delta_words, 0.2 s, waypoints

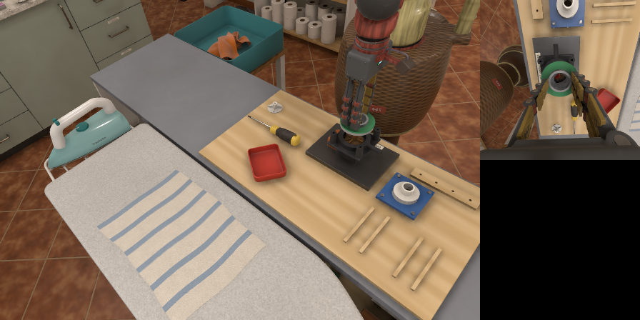R 219 572 623, 0 100 0, -71 0 -70, 47. Camera 747, -9 75 66, 99 12 0

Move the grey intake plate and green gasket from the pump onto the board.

R left 19 up 1 near 49 tipaway 0 close 4
